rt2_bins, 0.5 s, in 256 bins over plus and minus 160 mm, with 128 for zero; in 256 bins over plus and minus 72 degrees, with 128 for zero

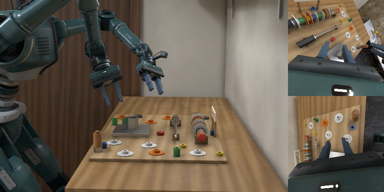R 400 -129 165, 38 -43 -82, -93 -21 -31, 37. L 537 83 172, 28 -70 -66, -69 -62 37, 43. Base. Camera 608 -1625 453, -7 98 -18, 100 7 0

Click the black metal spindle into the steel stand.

0 128 128 128 128 128 128 170 135 130 110 157 119 113 156 128 128 128
